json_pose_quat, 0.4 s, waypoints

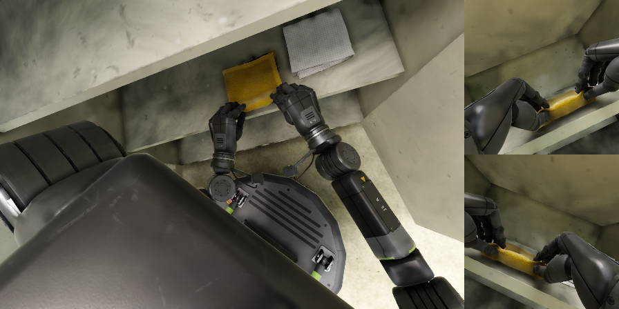R 423 189 453, 23 77 -60, 43 47 77, 3, tips 16 37 125, 24 54 127, 3 55 127, -12 47 122, -28 49 109. L 349 261 452, 76 23 -61, -47 -44 -76, 2, tips 17 -35 124, 22 -52 126, 3 -52 127, -12 -46 120, -27 -49 109. Camera 267 41 1001, -6 30 -95, 53 -80 -29
{"right": {"position": [0.423, 0.189, 0.453], "rotation": [0.002, 0.252, 0.859, 0.446], "gripper": 0.003, "thumb": [0.016, 0.037, 0.125], "index": [0.024, 0.054, 0.127], "middle": [0.003, 0.055, 0.127], "ring": [-0.012, 0.047, 0.122], "little": [-0.028, 0.049, 0.109]}, "left": {"position": [0.349, 0.261, 0.452], "rotation": [0.315, -0.788, 0.426, -0.312], "gripper": 0.002, "thumb": [0.017, -0.035, 0.124], "index": [0.022, -0.052, 0.126], "middle": [0.003, -0.052, 0.127], "ring": [-0.012, -0.046, 0.120], "little": [-0.027, -0.049, 0.109]}}

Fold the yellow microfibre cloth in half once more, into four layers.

{"right": {"position": [0.405, 0.172, 0.434], "rotation": [0.008, 0.247, 0.853, 0.460], "gripper": 0.000, "thumb": [0.019, 0.069, 0.111], "index": [0.019, 0.033, 0.118], "middle": [0.004, 0.045, 0.122], "ring": [-0.012, 0.046, 0.121]}, "left": {"position": [0.332, 0.244, 0.435], "rotation": [0.330, -0.780, 0.426, -0.317], "gripper": 0.000, "thumb": [0.018, -0.065, 0.112], "index": [0.019, -0.032, 0.117], "middle": [0.005, -0.040, 0.121], "ring": [-0.012, -0.045, 0.120], "little": [-0.028, -0.049, 0.109]}}
